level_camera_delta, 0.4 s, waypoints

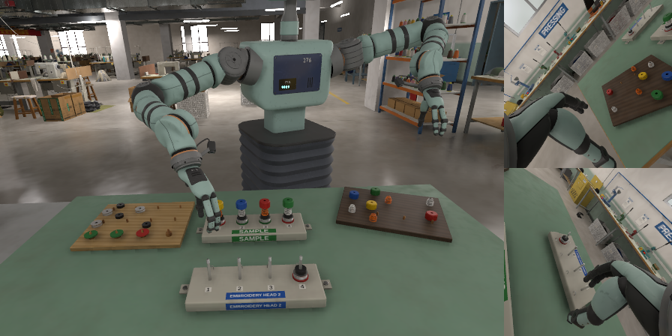R -108 342 562, -1 100 0, 50 0 -86, 52, tips 13 7 105, 20 71 106, 5 72 105. L 521 251 897, 0 100 0, -1 0 100, 81, tips 13 10 103, 18 -89 104, 3 -90 105. Base. Camera 457, -1 37 93, 100 3 0

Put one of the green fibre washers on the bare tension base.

R347505561501500500501t500500500i500500500m500500500 L500500500500500500500 B500500500
